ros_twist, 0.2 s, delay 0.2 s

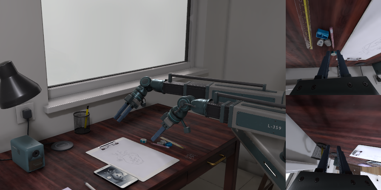R 715 -387 61, 64 32 -69, -57 80 -16, 23. L 532 -199 39, 53 -31 -79, 51 86 0, 21. Camera 626 1094 608, -3 -96 -27, -100 2 1

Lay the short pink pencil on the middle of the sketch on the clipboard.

right_twist: {linear: {x: 0.000, y: 0.000, z: 0.000}, angular: {x: 0.00, y: 0.00, z: 0.00}}
right_gripper: {position: 0.023}
left_twist: {linear: {x: 0.010, y: -0.003, z: -0.023}, angular: {x: 0.08, y: 0.16, z: 0.00}}
left_gripper: {position: 0.021}
